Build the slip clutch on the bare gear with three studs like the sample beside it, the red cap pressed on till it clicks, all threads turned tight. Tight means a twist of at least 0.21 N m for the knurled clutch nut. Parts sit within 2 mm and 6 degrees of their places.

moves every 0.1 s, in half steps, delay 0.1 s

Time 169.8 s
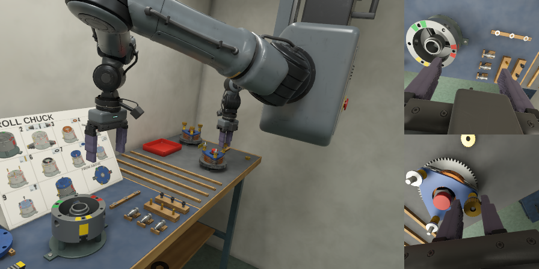C516 R542609571500600501577499564032e607513588 L445582433500600500547500588094e463488367

R484500537500480500500
R451500551500480500500
R453500534502480499500
R477498498502480499500
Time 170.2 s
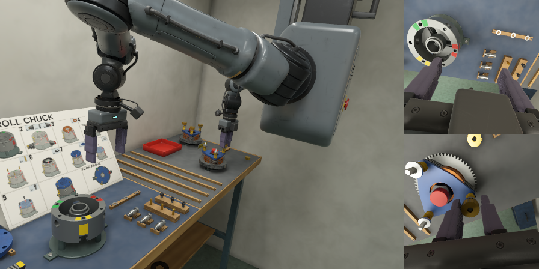C516 R540609575500600500566500575032e607513588 L444582433500600500547500588094e463488366

R522500466500480500500
R557502455500480500500
R552502472498478501500
R522502505498478501500
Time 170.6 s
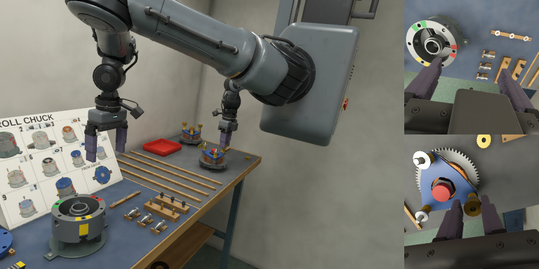C516 R543609572500600501553499584032e608514588 L444582433500600500547500588094e463488367

R472500531500480500500e477494504
R436498535499480498500e437490508
R444498518500480500500
R480498491501480502500
